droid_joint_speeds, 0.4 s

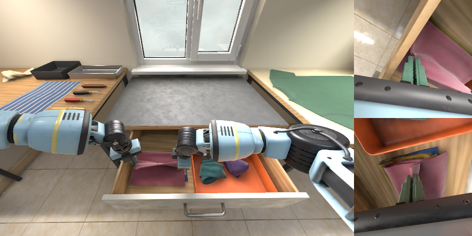R joints 112 18 -99 97 67 -72 -7, 505 -17 87, 15 9 -99, -99 0 -15, 3. L joints 132 38 -125 104 -93 54 86, 508 200 89, 3 -7 -100, 35 -93 8, 3. Torso joints 261. Base. Head 0 43. Camera 240 0 613, 73 0 -68, 0 -100 0

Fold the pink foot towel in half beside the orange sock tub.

[-0.04, 0.01, -0.09, 0.13, -0.10, 0.04, 0.16, 1.00, -0.10, -0.03, 0.06, 0.06, -0.13, 0.17, -0.31, 1.00, -0.005, 0.000, 0.000, 0.000, 0.00, 0.00]
